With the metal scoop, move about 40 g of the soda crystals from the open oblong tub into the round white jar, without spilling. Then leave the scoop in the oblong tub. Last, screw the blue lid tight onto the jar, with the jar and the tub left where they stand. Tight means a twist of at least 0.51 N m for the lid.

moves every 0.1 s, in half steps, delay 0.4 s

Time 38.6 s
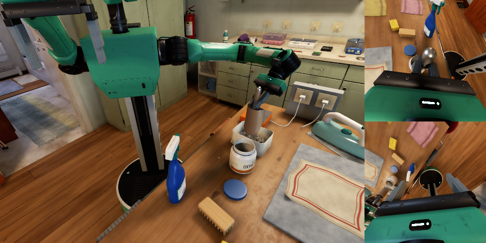C534 R447528341500600501400500492110e391497412 L566602420441570461444499583017e582580532

L524548541523484468500e493492517
L518556534520486469500
L508562520520492473500
L499566506519496477500
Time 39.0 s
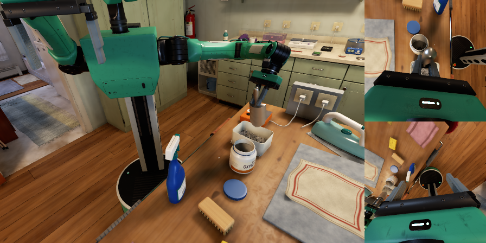C534 R446528341500600501400500492110e391497412 L572608430466589468433502575017e580577539

L493566495516498481500e519482465
L489566494516500483500
L491564494515500485500
L491556496513500486500
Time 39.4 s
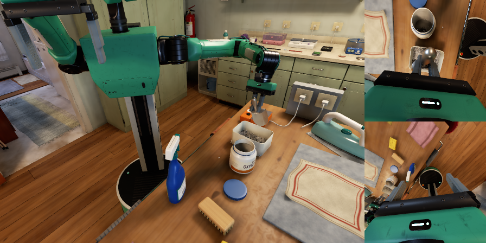C534 R446528341500600501400500492110e391497412 L575622434487597480429505570017e580574538

L493544496509500487500
L494536499508500489500
L494532499508500491500e513494466
L494530499508500491500e511500463
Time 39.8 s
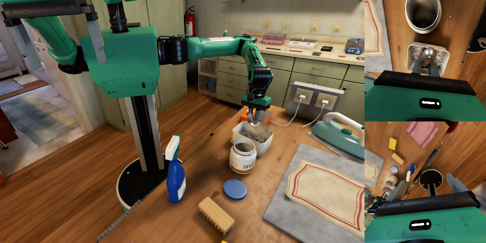C534 R447528341499600501400500492110e391497412 L574636433499600491430506571017e584570530

L494528499507500493500
L496524499505500493500
L498518502503500494500
L498510502503500496500
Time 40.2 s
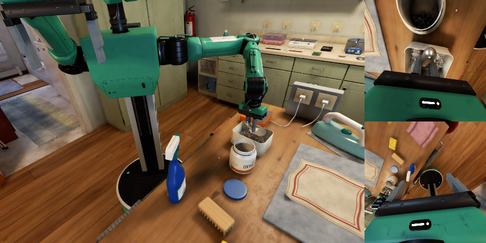C534 R446528341500600501400500492110e391498412 L573644432506600497430506571017e587568523

hold
hold
hold
hold
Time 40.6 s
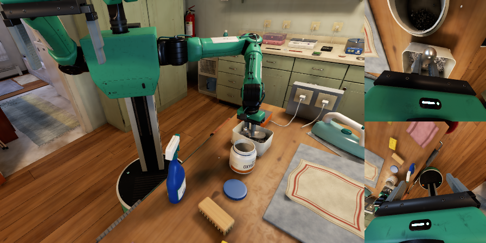C534 R446528341500600501400500492110e391497412 L572649432510600500431507572017e588567519

hold
hold
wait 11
L498498502500500500533
hold
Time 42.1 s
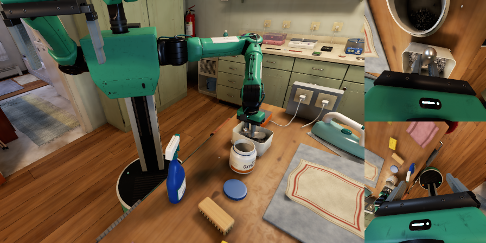C534 R446528341500600501400500492110e392498412 L572649432510600500430507572017e588567518

hold
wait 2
L497492504
L497484504
L496468501
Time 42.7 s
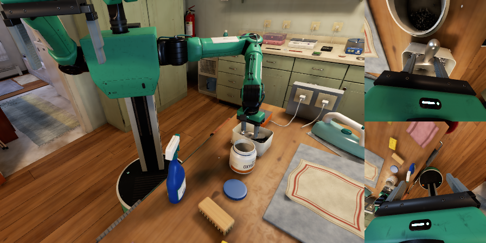C534 R446528341500600501400500492110e392497412 L572649432510600500430506572050e588567518

L494450501
L492436500500498500500
L490432498
L489432486500492500500
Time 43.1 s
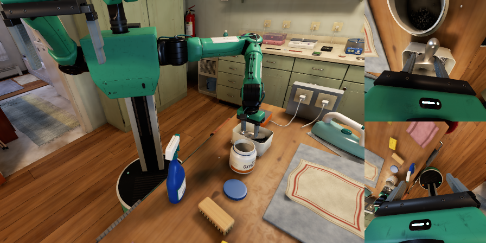C534 R446528341500600501400500492110e391497412 L572647432510600500430506572050e588567520

L481438470500486502500
L471450450500478502500
L464462432499470504500
L460474423499464504500
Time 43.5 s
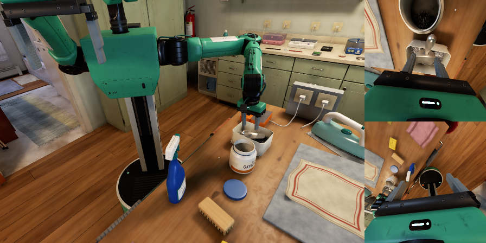C534 R446528341500600501400500492110e391498412 L571634431509600500429506571050e588567520

L459484421499462504500
L457492420497462504500
L457496418497464504500e497480402
L459500421497464504500e492476405
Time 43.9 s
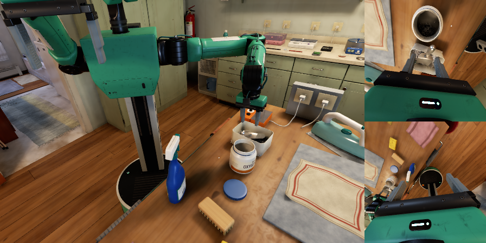C534 R446528341500600501400500492110e392498412 L565624419507600502417505556050e591564504

L460502421495464503500
L464514426495466503500
L466532434497470504500
L472554446497476504500
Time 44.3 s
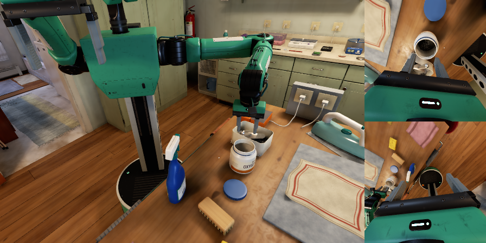C534 R446528341499600501400500492110e391497412 L556623401504600503405503531050e591560483

L475572452496480501500
L479582461496482501500e481514441
L482584468498484502500
L488578477498488500500
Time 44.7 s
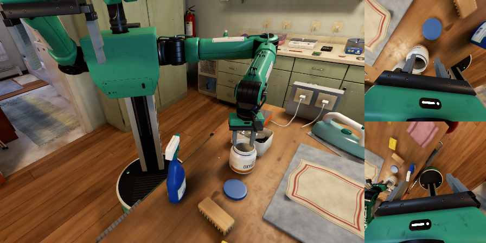C534 R446528341500600501400500492110e391497413 L549629385502600502400501507050e587559467

L492570486498494500500
L495550495
L496532499
L500514502
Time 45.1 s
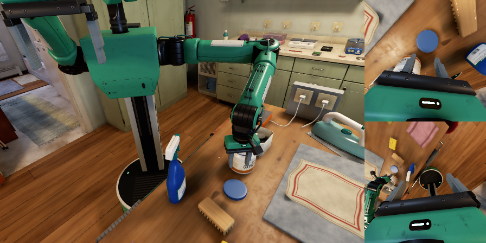C534 R446528341499600501400500492110e391497413 L545647377500600501400500494050e584563456

hold
hold
hold
L498498502
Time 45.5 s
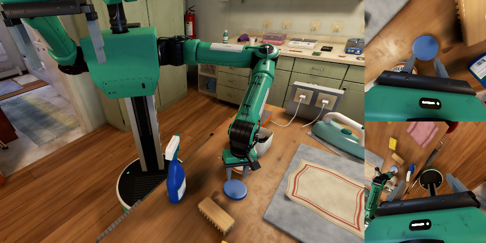C534 R447528341500600501400500492110e391497413 L544657375500600500400500492050e582566453

hold
L497496504500500500484
L500482508500502500500
L504464513500504500500
